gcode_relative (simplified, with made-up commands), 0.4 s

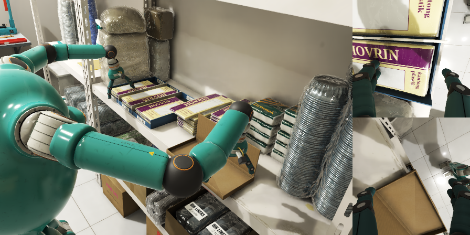R 507 -423 944, 1 1 -100, -91 42 0, 126, tips 0 -83 141, 12 82 142, -12 82 142. L 580 443 894, 22 0 -98, -98 0 -22, 126, tips 0 74 145, 12 -73 147, -12 -74 147. Base. Camera -99 -860 1564, 56 67 -50, 78 -62 5

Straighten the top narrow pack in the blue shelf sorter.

T2 G91 G1 X-1.3 Y5.0 Z-0.1
